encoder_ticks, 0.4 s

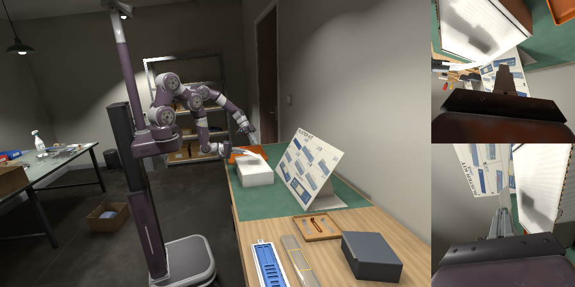R joints -24 23 96 58 38 -73 -91, 482 -139 168, 94 -22 -26, -25 6 -97, 0. L joints -14 59 27 50 -119 -38 74, 601 -65 174, 20 -61 -77, 95 30 0, 0. Torso joints 883. Base. Camera 47 -1188 618, 24 92 -32, 95 -29 -11
1774,2311,3143,2707,2476,1218,1009,0,1890,2717,2355,2612,688,1613,2891,0,883,0,0,2048

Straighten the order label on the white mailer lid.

1769,2308,3144,2709,2479,1216,1009,0,1891,2711,2360,2617,692,1614,2885,0,883,0,-1,2047
